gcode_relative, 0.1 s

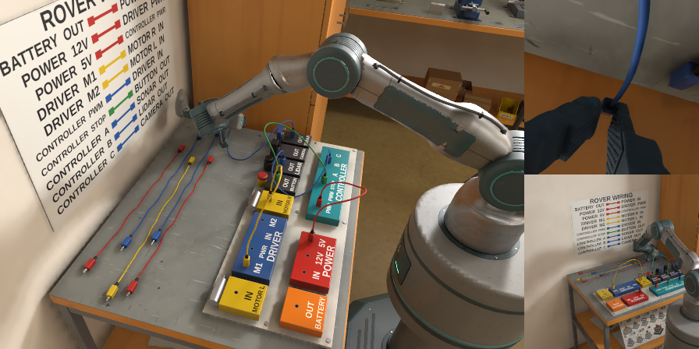R 718 -315 50, 0 -87 -50, 100 0 0, 11. Base. Camera 391 710 726, 16 -75 -65, -97 -25 5

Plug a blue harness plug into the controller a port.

G91 G1 X0.4 Y2.2 Z6.1 A0.3 B-0.2 C0.2 S0.3
